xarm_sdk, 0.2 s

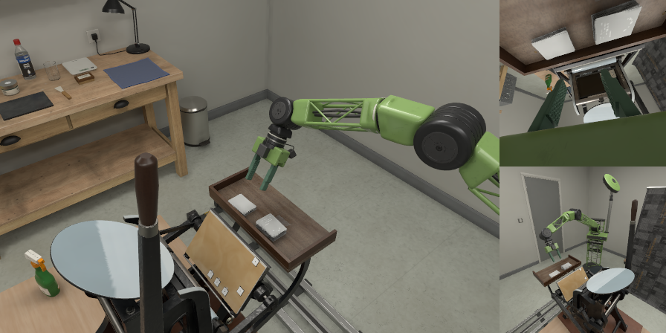R 1147 -159 1177, 21 51 -83, -90 43 4, 60. Base. Camera 751 706 2006, 34 -70 -62, -90 -43 0
arm.set_servo_cartesian([1147.2, -159.4, 1177.0, 177.2, 33.5, -116.9])
arm.set_gripper_position(494)
base.move(0.0, 0.0, 0.0)

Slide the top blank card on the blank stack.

arm.set_servo_cartesian([1169.9, -181.9, 1138.9, 179.2, 34.8, -114.8])
base.move(-0.1, 0.0, 0.0)
